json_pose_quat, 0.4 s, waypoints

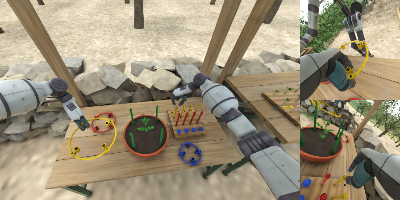R 774 -173 224, 0 0 -100, 20 98 0, 7, tips 21 39 153, 23 78 155, 9 55 93. L 523 437 274, 1 -1 -100, 57 82 0, 36, tips 22 -29 153, 35 -87 155, 8 -84 154. Head 3 46. Camera 136 4 909, 70 4 -72, 5 -100 0
{"right": {"position": [0.774, -0.173, 0.224], "rotation": [0.002, -0.101, -0.995, -0.002], "gripper": 0.007, "thumb": [0.021, 0.039, 0.153], "index": [0.023, 0.078, 0.155], "middle": [0.009, 0.055, 0.093]}, "left": {"position": [0.523, 0.437, 0.274], "rotation": [0.004, 0.299, 0.954, -0.003], "gripper": 0.036, "thumb": [0.022, -0.029, 0.153], "index": [0.035, -0.087, 0.155], "middle": [0.008, -0.084, 0.154]}, "head": [0.051, 0.801]}

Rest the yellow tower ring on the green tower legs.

{"right": {"position": [0.773, -0.173, 0.223], "rotation": [0.003, -0.101, -0.995, -0.002], "middle": [0.009, 0.055, 0.092]}, "left": {"position": [0.564, 0.358, 0.358], "rotation": [0.001, 0.301, 0.954, -0.011], "gripper": 0.021, "thumb": [0.025, -0.058, 0.144], "index": [0.032, -0.071, 0.151], "middle": [0.008, -0.070, 0.149]}}
